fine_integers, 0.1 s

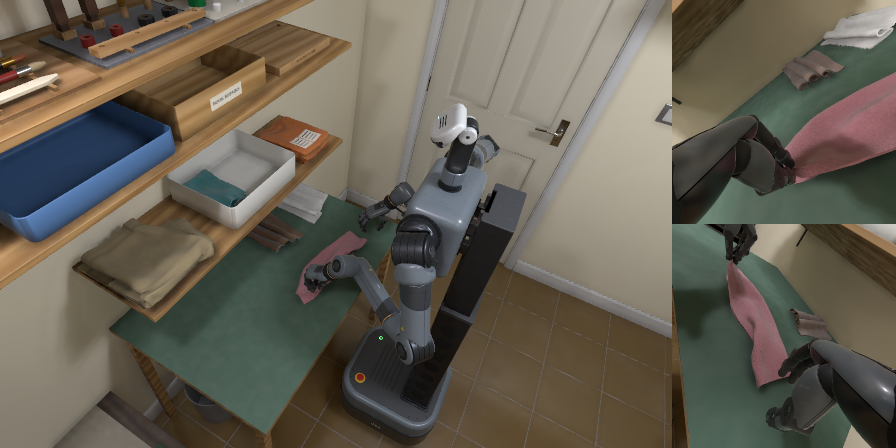R 331 -237 70, 3 1 -100, 83 56 4, 46, tips 17 15 124, 26 78 124, 6 78 125, -15 78 121. L 380 151 82, 1 0 -100, -100 -3 -1, 0, tips 16 -35 124, 24 -52 125, 6 -50 125, -13 -48 121. Base. Camera -58 998 1365, 29 -64 -71, -88 -47 7
33141,-23684,7002,14602,27564,444,4605,1708,1543,12364,2637,7781,12436,560,7815,12462,-1539,7829,12119,37953,15102,8152,-22566,21833,-127,0,1641,-3503,12423,2385,-5154,12526,560,-4980,12493,-1263,-4785,12127,0,0,0

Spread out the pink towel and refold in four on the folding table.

33138,-23686,7000,14636,27568,441,4599,1701,1556,12365,2634,7778,12433,560,7856,12461,-1551,7860,12119,38180,14933,8995,-22501,21870,-188,0,2156,-7058,10655,2189,-2798,11440,560,-3889,11894,-1265,-4807,12125,-2,1,0
